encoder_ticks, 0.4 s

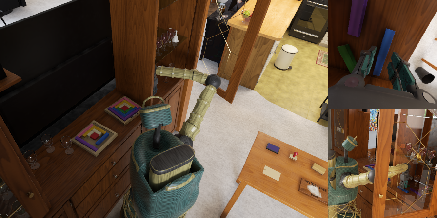R joints 142 52 49 110 -62 -84 105, 663 -301 944, 0 -1 -100, -86 -51 1, 42. Torso joints 412. Base. Camera -717 497 2307, 59 -40 -70, -50 -86 8
3659,2639,2602,3297,1343,1093,3239,42,412,0,0,2048

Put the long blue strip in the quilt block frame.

3644,2644,2603,3307,1328,1105,3247,42,413,0,0,2048
